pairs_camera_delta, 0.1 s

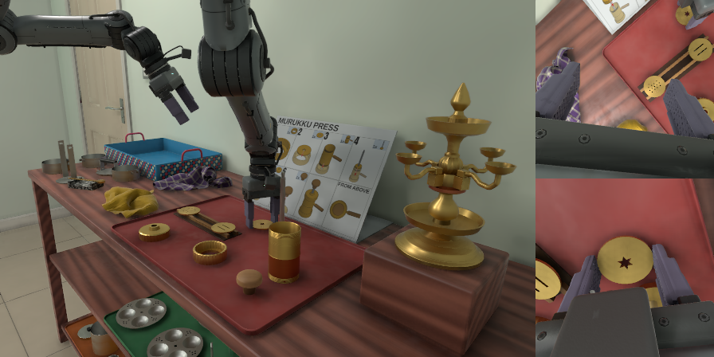R -15 113 975, -2 96 28, 92 -10 38, 61. L -223 -184 1019, 50 78 38, -8 48 -88, 94. Base. Camera 401, 1 -96 -28

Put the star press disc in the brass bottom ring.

R: position x=-8 y=-19 z=-19 rotation rx=+0.1 ry=-12.1 rz=-3.5 grip=-8 | L: position x=+0 y=+0 z=+0 | base forward=+0 left=+0 turn_left=+0.0
